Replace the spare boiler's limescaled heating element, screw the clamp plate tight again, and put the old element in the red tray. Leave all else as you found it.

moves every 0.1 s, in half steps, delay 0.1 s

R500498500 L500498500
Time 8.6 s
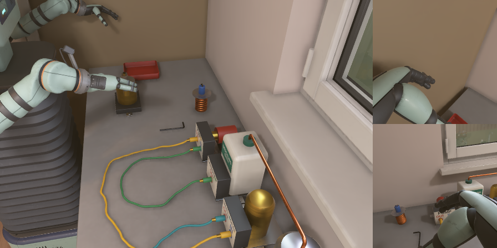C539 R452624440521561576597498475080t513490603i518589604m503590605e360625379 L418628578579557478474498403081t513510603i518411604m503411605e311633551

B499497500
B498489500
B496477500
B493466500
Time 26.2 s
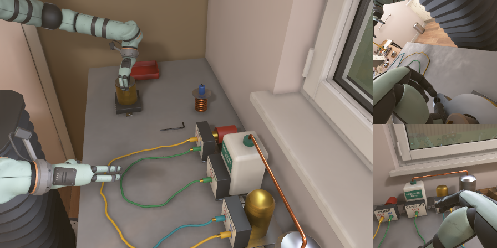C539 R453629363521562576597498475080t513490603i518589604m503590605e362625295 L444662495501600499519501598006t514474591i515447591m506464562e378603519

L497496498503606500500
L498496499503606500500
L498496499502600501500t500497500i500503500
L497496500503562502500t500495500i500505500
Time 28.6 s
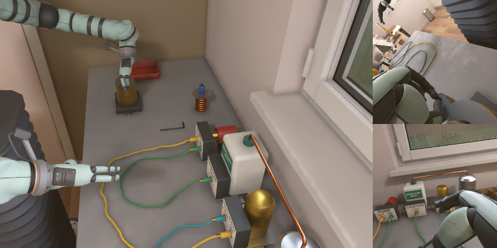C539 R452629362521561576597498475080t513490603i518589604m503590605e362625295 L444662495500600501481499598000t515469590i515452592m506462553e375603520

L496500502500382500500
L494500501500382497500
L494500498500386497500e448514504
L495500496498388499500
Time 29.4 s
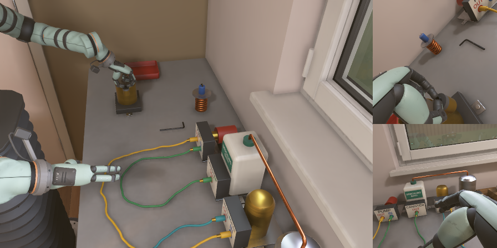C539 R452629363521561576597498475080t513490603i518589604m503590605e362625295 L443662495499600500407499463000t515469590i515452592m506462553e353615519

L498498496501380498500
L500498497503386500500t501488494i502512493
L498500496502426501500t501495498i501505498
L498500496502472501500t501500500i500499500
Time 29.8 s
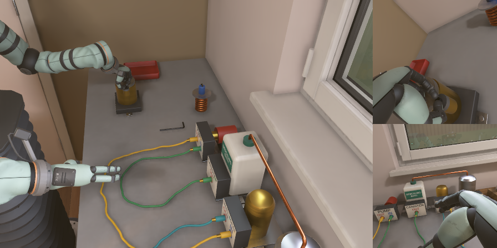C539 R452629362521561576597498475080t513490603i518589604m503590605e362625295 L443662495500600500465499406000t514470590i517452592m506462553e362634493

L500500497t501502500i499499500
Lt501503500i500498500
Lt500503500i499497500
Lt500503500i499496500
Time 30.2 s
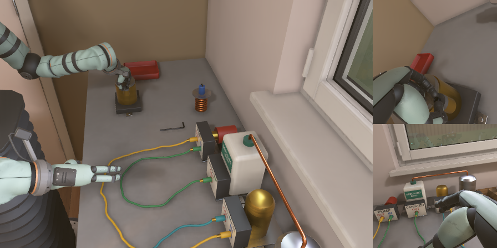C539 R453629363521561576597498475080t513490603i518589604m503590605e362625295 L443662495499600500471500404003t515471590i516450592m506462553e365635487

hold
Lm500501504
Lm500500505
Lm500500506
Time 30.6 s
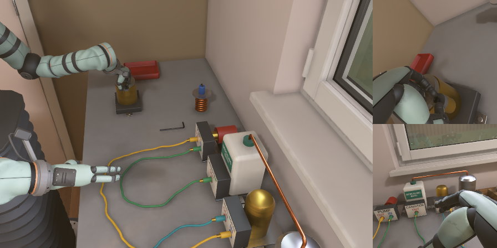C539 R453629362521561576597498475080t513490603i518589604m503590605e362625295 L443662495499600500471500404006t515474590i515447592m506463555e365635487

Lm500500505
Lm500500504
hold
hold
hold
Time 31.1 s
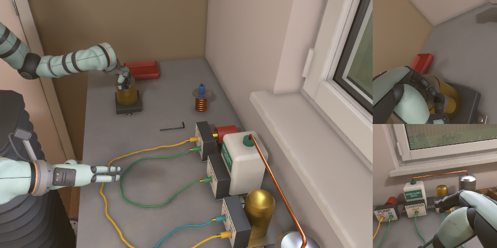C539 R452629362521561576597498475080t513490603i518589604m503590605e362625295 L443662495499600500471500404007t515474590i515447592m506463562e365635487

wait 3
L499498502498548499500t500499500i500501499m500500501
L502498501498598499500
L496498502500618500500
L495498504497620500500
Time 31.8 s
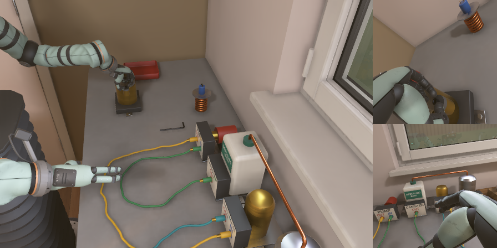C539 R453629362521561576597498475080t513490603i518589604m503590605e362625295 L444662495500600501431500428006t515473590i515447591m506463562e359630501

L497498500497620500500
L500496500497620500500
L500496500497616500500
L500496503497610500500i500500501
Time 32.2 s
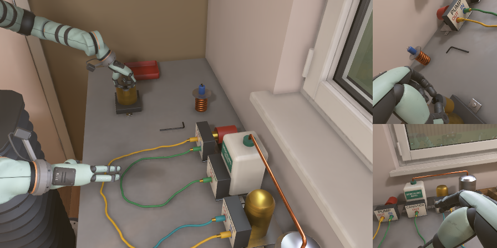C539 R452629363521561576597498475080t513490603i518589604m503590605e362625295 L443663495499600501400498509006t515473590i515448591m506463563e353610523

L502496504497608500500
L502494504498610499500
L500496500496614499500
L501496496496618499500
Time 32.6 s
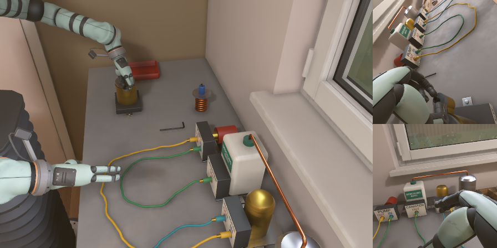C539 R452629363521561576597498475080t513490603i518589604m503590605e362625295 L444662495499600502431498572005t515473590i515448591m506463563e361599528

L501496496497618500500
L501496496500618500500
L499496494500620500500
L496496495502620501500
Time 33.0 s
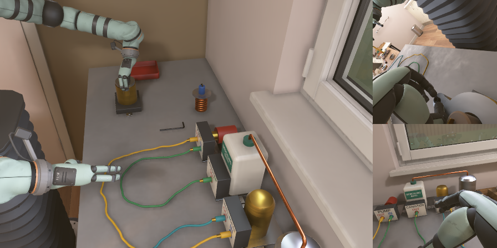C539 R453629363521562576597498475080t513490603i518589604m503590605e362625295 L444662494501600499523500597005t515473590i515448592m506463563e380600519

L497496498502618501500
L496496499503616500500i500501500
L497496500503584500500t500496500i500505500
L498496499502536501500
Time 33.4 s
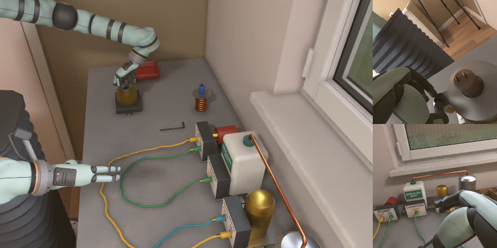C539 R453629362521561576597498475080t513490603i518589604m503590605e362625295 L444662494501600499589500546005t515473590i515448592m506463563e396598507

L497496500502508501500t500496500i501505500
Lt500501500i500501499
Lt501496497i501506496m500500498
Lt501491494i502510493m500500497
hold
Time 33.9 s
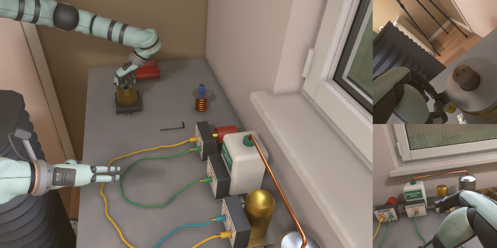C539 R452629362521561576597498475080t513490603i518589604m503590605e362625295 L444662494500600500592500539000t515470590i515452591m506463561e398598505

Lt501493497i502508496m500500497
Lt501496498i501506497
Lt501495498m500500497
Lt501494497i501507496
Lt501495498i501506497m500500497
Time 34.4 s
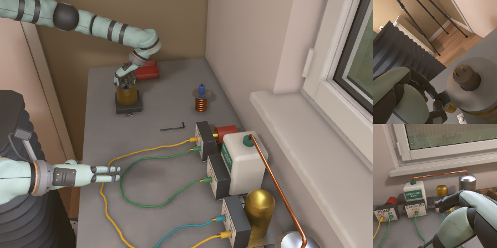C539 R452629362521561576597498475080t513490603i518589604m503590605e362625295 L444662494500600500592500539000t515470590i515452591m506463557e398598505

Lt501493496i501508495
Lt501491495i502510494m500500498
Lt502489494i503512493m500500498
Lt502488493i503513492
Lt502487492i503514491m500499498
hold
Lt502485492i503515491
hold
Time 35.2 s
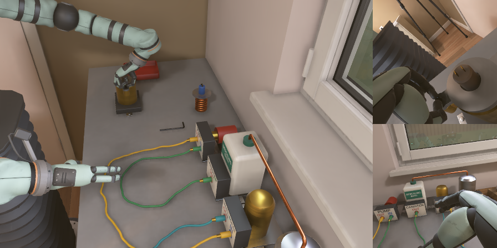C539 R452629362521561576597498475080t513490603i518589604m503590605e362625295 L444662494500600500592500539000t515470590i515452591m506462552e398598505

L499498502500464500500
L499500502500416500500
L498500503500390500500
L498498506500382500500
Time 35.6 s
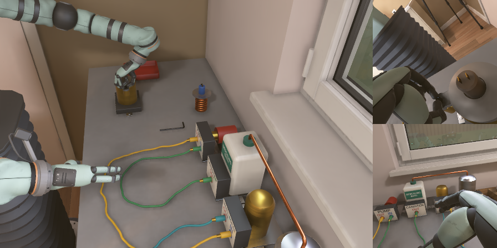C539 R453629362521561576597498475080t513490603i518589604m503590605e362625295 L444662494500600500577500564000t513469590i516453592m506462552e395598508

L496500505500380500500
L496500505501382498500
L495500504501382498500
L492500504500380497500
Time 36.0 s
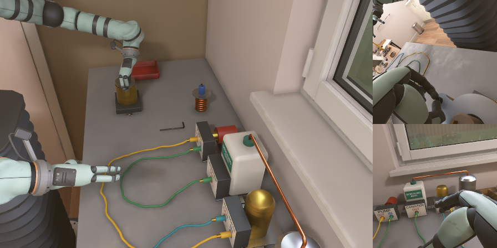C539 R452629362521561576597498475080t513490603i518589604m503590605e362625295 L445662494499600501499499600000t513469590i516453592m506462552e377601520

L493500502500382497500
L492500501498386499500
L491500496498390499500e440522503
L492500494498390499500t505486492e446568475
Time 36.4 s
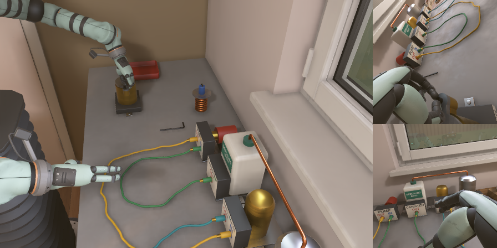C539 R452629362521561576597498475080t513490603i518589604m503590605e362625295 L445662495499600501429498570000t513468590i516453592m506462552e360599528

L492500494500386497500t505488492e461586454
L492500494501382498500t504489493i502513491m500500501e485592437
L495500494501380498500
L496500492501380498500
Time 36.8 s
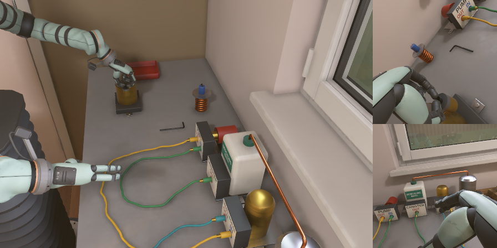C539 R452628363521562576597498475080t513490603i518589604m503590605e362625295 L444662496499600500402499482000t512468590i516453592m506462552e352615520

L497498490501380498500
L500498490501380498500
L500498490502408501500t503495497i500506496
L500498490502456501500t501500500i500499500
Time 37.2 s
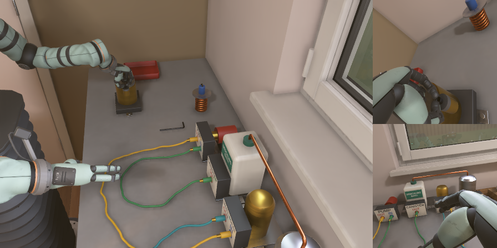C539 R452629363521562576597498475080t513490603i518589604m503590605e362625295 L443662496501600499453499412000t511468589i517454591m506462553e361634494

Lt501501500i500499500
Lt501503500i500498500
Li500498500
Lt501505501i500497500
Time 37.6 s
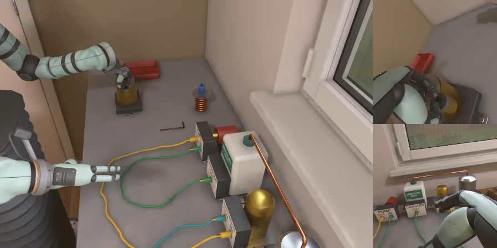C539 R452629363521561576597498475080t513490603i518589604m503590605e362625295 L443662495500600500471500404000t510468589i517452592m506462553e364636486

Lt502506502
Lt502507502
Lt502507502
Lt502502501i500499500m500501503
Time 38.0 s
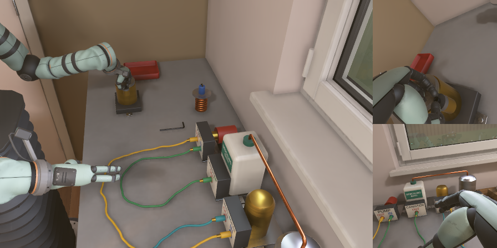C539 R453629363521561576597498475080t513490603i518589604m503590605e362625295 L443662495500600500471500404004t512472589i517449592m506462553e364636485

Li499499500m500501505
Lm500500505
Lt501499500i499500500m500500505
Li499500500m500501504
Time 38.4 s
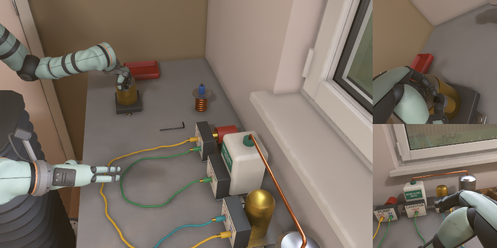C539 R452629362521561576597498475080t513490603i518589604m503590605e362625295 L443662494500600500471500404006t513474590i516448592m506463558e364636485

hold
L499496502500526500500m499500502
L500498503500574500500e461462608
L498498503500606500500m500500501
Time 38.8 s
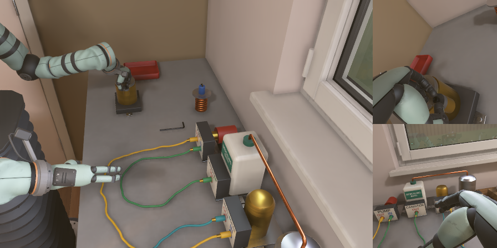C539 R453629362521561576597498475080t513490603i518589604m503590605e362625295 L443662495500600500464500407005t514473590i515448592m505464562e363635488

L495498504499618502500
L499498502497620500500
L500498500497620500500
L500496500497618500500
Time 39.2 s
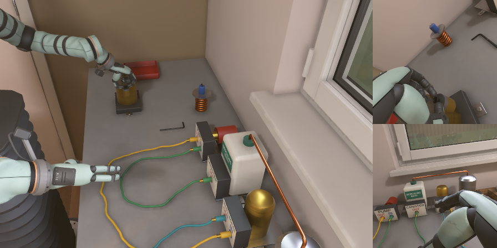C539 R452629363521561576597498475080t513490603i518589604m503590605e362625295 L444662495499600501406500465005t514473590i515448592m505464562e353619516

L500496500497616500500
L500494503496614499500
L502494504496610499500
L503494502498612499500
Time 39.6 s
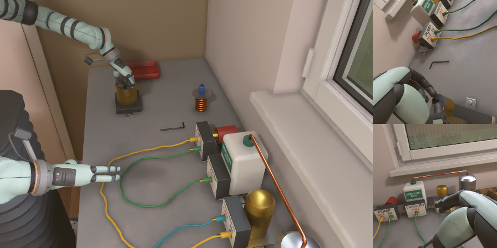C539 R452629363521561576597498475080t513490603i518589604m503590605e362625295 L444662495499600501413498550005t514473590i515448591m505464562e357601528

L502494497498616499500
L499494494497618500500
L499494494499620502500
L499496494500620500500
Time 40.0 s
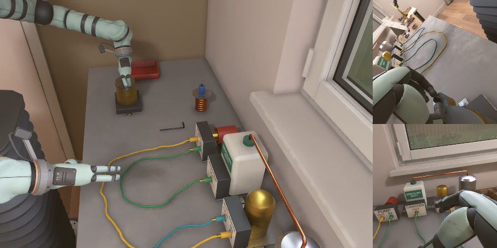C539 R452629363521562576597498475080t513490603i518589604m503590605e362625295 L444662495500600500481500598005t514473590i515448592m505464562e372601523

L498496496500620500500
L497496498502620501500
L497494498502618501500
L498494499502600501500t500496500i500504500
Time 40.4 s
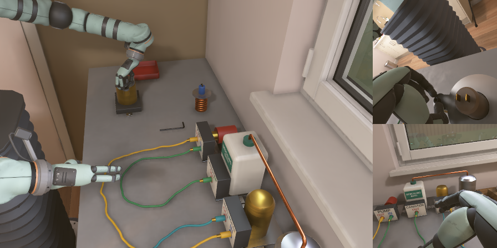C539 R453629363521562576597498475080t513490603i518589604m503590605e362625295 L444662494501600499565500576005t514473590i515448592m505464562e392599511

L498496499502556501500i500505500
Li501505500
Lt500499500i500501500
Lt501498498i501504497m500500499
